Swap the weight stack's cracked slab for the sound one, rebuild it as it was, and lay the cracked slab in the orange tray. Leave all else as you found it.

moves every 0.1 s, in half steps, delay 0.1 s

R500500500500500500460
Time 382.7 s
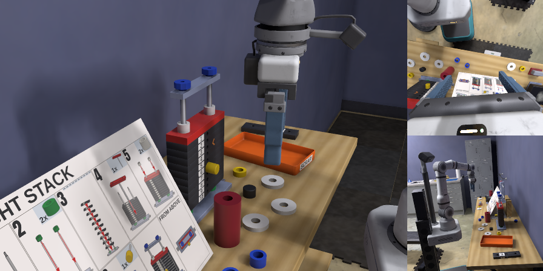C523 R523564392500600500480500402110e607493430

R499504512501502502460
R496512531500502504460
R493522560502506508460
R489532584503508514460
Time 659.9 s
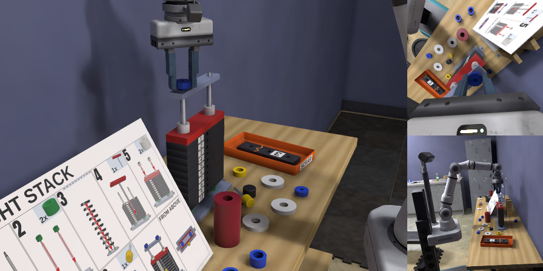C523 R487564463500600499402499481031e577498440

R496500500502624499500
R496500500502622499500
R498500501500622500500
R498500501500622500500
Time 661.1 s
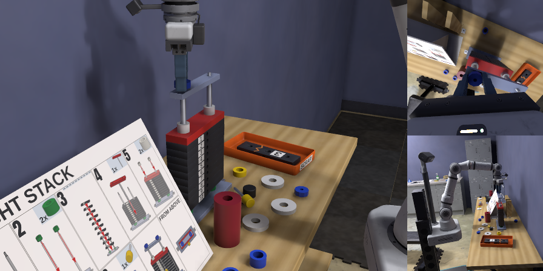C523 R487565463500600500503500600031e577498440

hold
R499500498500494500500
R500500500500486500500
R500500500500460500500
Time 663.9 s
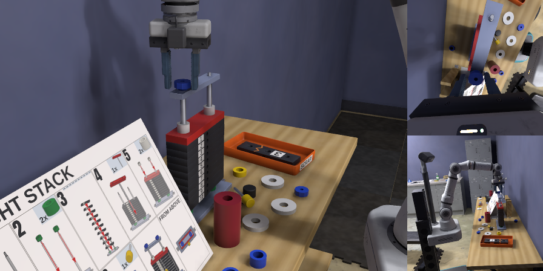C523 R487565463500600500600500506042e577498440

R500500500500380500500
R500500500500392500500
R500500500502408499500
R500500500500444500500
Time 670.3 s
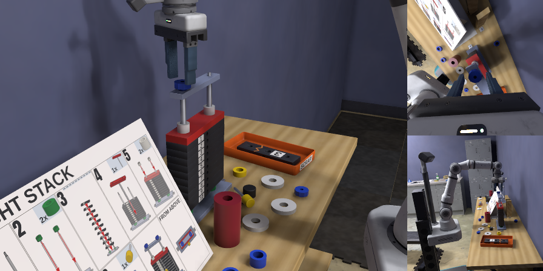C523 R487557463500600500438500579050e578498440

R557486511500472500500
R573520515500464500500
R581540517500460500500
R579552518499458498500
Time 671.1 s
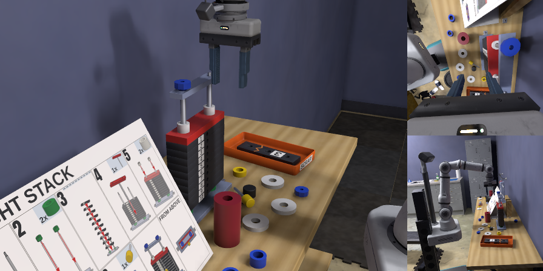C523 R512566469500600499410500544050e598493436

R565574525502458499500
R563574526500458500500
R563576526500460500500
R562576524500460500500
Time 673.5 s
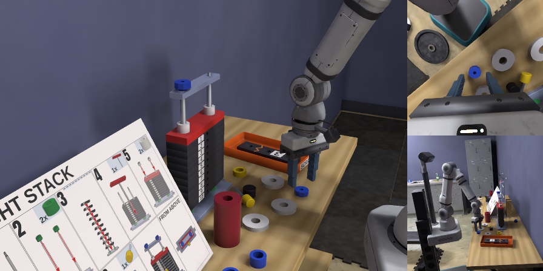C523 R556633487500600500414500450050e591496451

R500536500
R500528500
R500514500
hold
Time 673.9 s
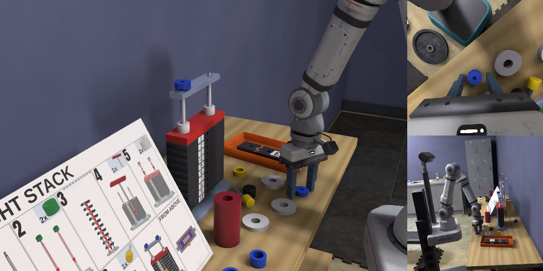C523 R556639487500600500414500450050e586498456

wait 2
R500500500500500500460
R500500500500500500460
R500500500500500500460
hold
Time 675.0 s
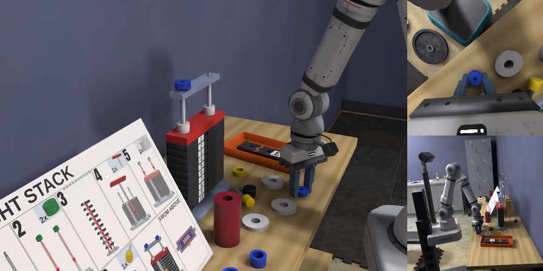C523 R556639487500600500414500450032e586498456

R500482500
R500464500
R500448500
R494424501500496500500
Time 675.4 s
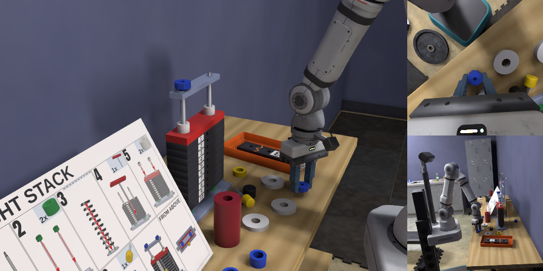C523 R556633487500600500414500450032e591496450

R485404501500490500500
R471396501500478500500
R458402501500468500500
R449412501499462498500
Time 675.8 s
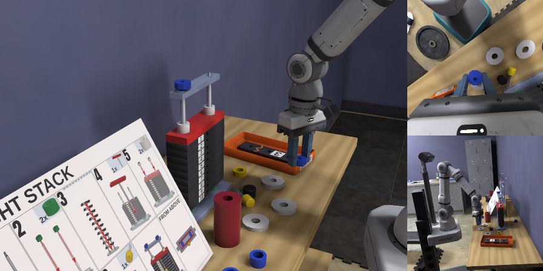C523 R551613487500600500421500439032e601493439

R445420499499460498500
R445424499500460500500
R446426501500460500500
R446428501498462501500
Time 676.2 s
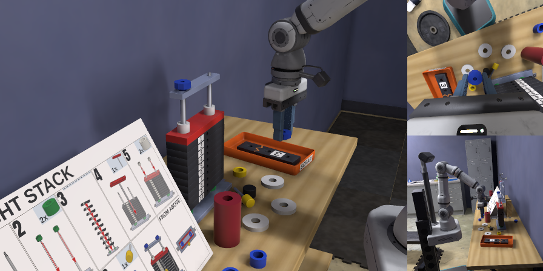C523 R540598487500600500441500419032e603493436

R445430501498460501500
R445430501500460500500
R445428499500460500500
R445428499500462500500
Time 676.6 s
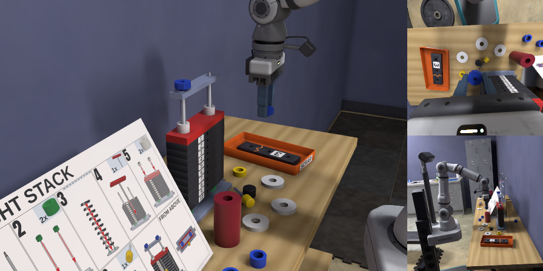C523 R531585487500600500462500407032e602493437

R446428501500460500500
R445430501500460500500
R445430501500460500500
R442432501500462500500
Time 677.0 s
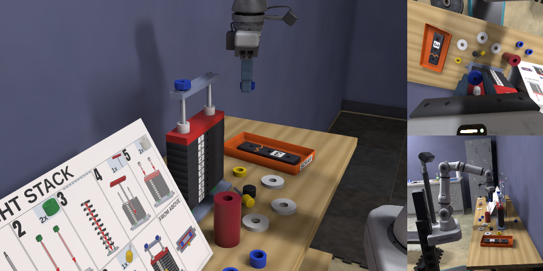C523 R520571487500600500489500401032e598494438

R440436501500460500500
R437442503500460500500
R435448504498460501500
R437460503498462501500
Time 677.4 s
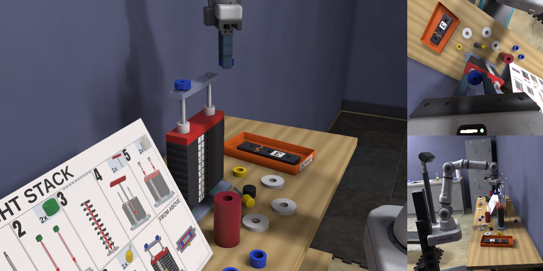C523 R506557487500600500520500402032e588496443

R441478503500466500500
R452502502501474502500
R470526502501484502500
R487530502500492500500
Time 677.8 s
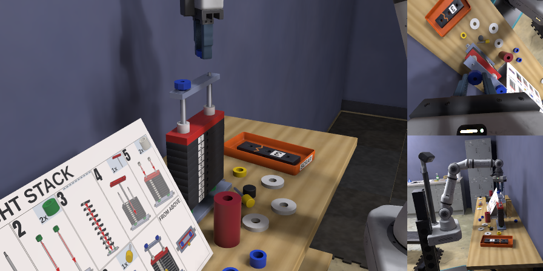C523 R496556488500600500538500408032e580498446

R497518499
hold
R500500500
hold
hold
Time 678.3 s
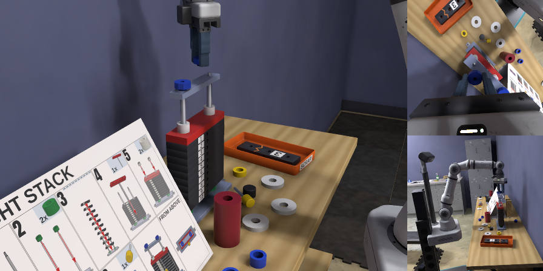C523 R496558487500600500540500408032e579499446

hold
R514504506
R526508511
R527516513
R518520509
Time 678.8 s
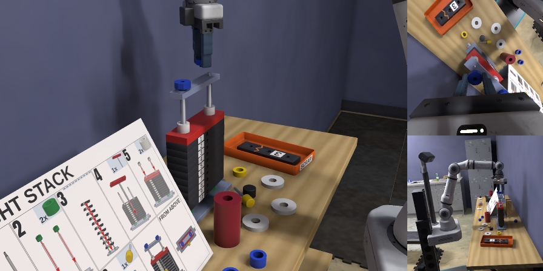C523 R499560489500600500540500408032e581498446

R506522504500500500500
R503518501
hold
hold
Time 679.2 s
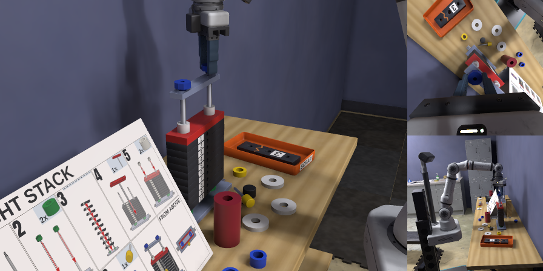C523 R500563490500600500539500408032e582498446

hold
R500502500500526500500
R500502500500556500500
R500502500500588500500
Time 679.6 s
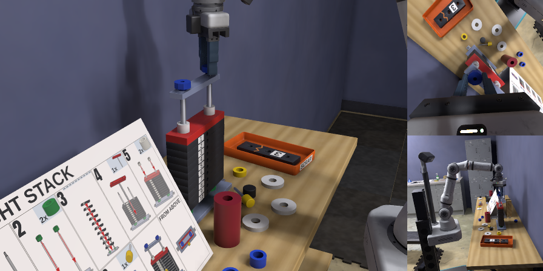C523 R500564490500600500530500404032e582498446

R501502497500608500500
R501502497501620502500
R501502497501622502500
R500500496500622500500
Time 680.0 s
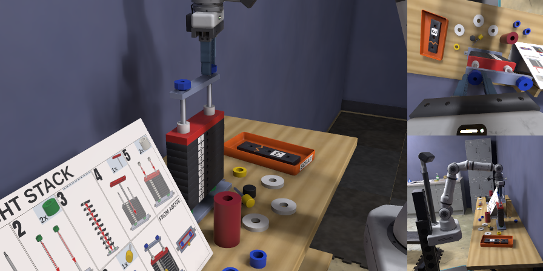C523 R500564490500600500458500409032e582498446

R500500496500624500500
R499500494500624500500
R499500494500622500500
R499500494500622500500
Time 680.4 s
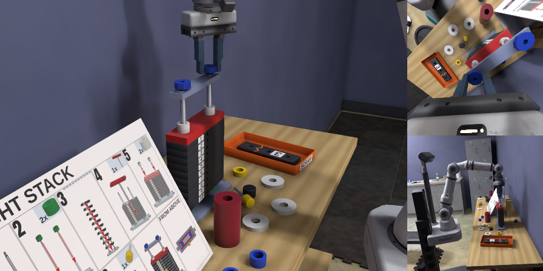C523 R500564491500600500405500470032e582498446

R496500493500622500500
R496500493501622502500
R496500493501622502500
R495500494501622502500
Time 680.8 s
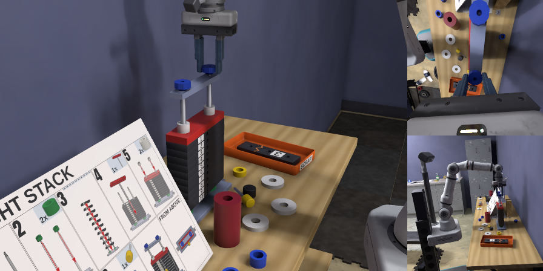C523 R501564491500600500409500541032e582498446

R495500494499622503500
R493500495499622503500
R493498495501620502500
R492498497501604502500
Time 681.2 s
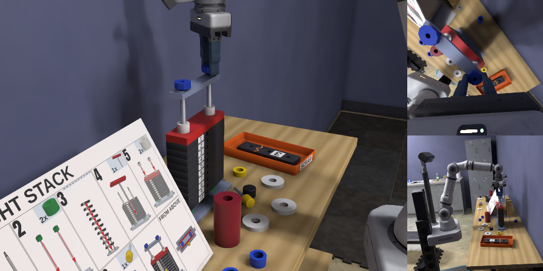C523 R501564490501600500479500598032e582498446

R492498497502580504500
R492498497502548504500
hold
hold
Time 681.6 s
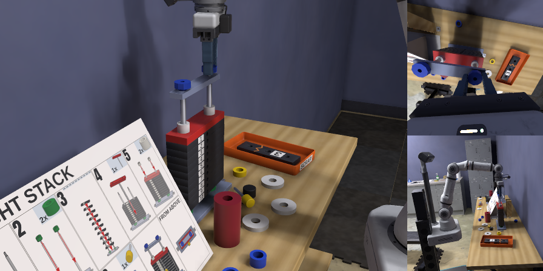C523 R501564490501600499526500597032e582498446

hold
R497500499500500500500
hold
hold
hold
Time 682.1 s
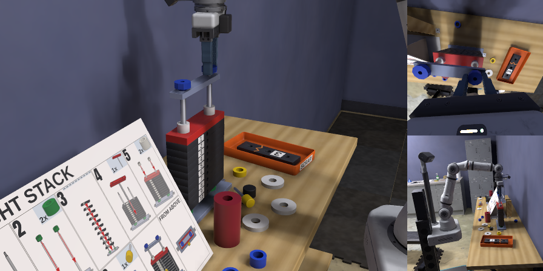C523 R501564490501600499527501596032e582498446

R500500500
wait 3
R496500500501498502510
R493498499
R493498499501496502500
R497500499501488502500
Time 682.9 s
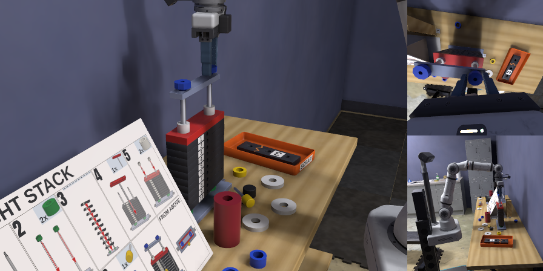C523 R500564490500600500526500597042e582498446

R500500500501460502500
R502498499500430500500
R500498500499404498500
R500500500500388500500
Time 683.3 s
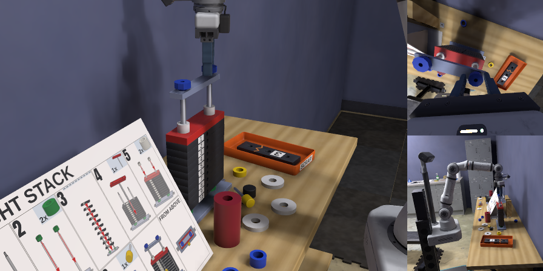C523 R500564490500600500493500600042e582498446

R500500500500380500500
R502500499500378500500
R500498500500380500500
R500500500500380500500
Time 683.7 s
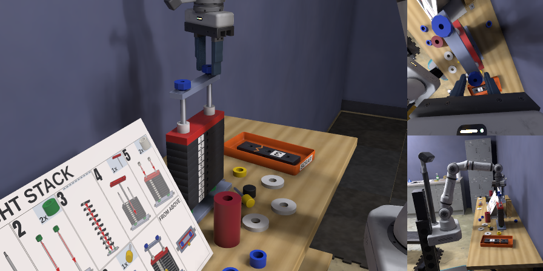C523 R500564490500600500429500571042e582498446

R500498500500378500500
R500500500499378498500
R500500500499380498500
R500500500500380500500
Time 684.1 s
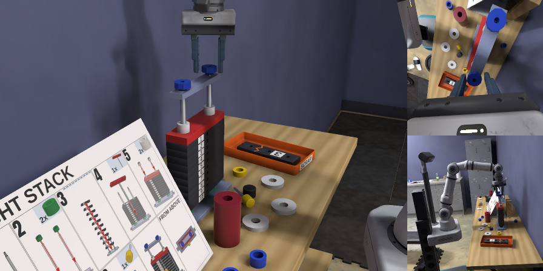C523 R500564490500600500401500485042e582498446

R500498500500378500500
R500498500500378500500
R500500500500378500500
R500500500500380500500
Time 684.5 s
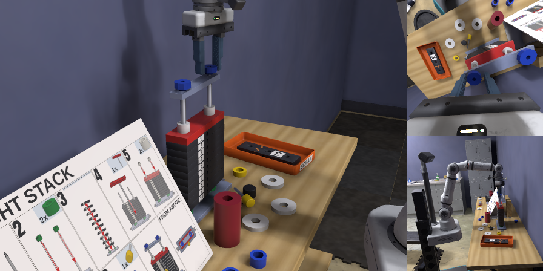C523 R500563490500600500437500423042e582498446

R502498499500380500500
R500500500500380500500
R500500500500378500500
R500500500502378499500
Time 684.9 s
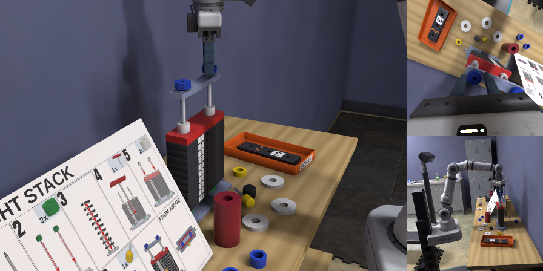C523 R500563490500600500514500401042e582498446

R500500500502378499500
R500500500500380500500
R500498500500380500500
R500498500500380500500
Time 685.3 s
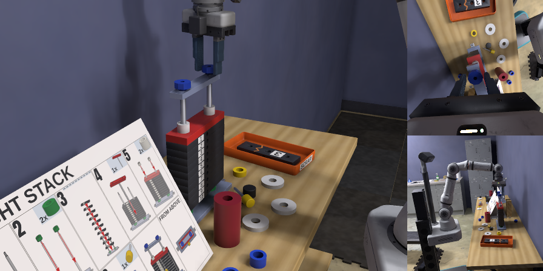C523 R500563490500600500588500453042e582498446

R500498500500378500500
R500500500499380498500
R501500502500392500500
R500500500500408500500
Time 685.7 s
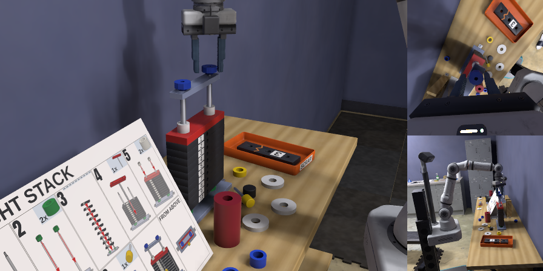C523 R500563490500600500594500533042e582498446

R502498499500444500500
hold
R500500500500496500500
hold
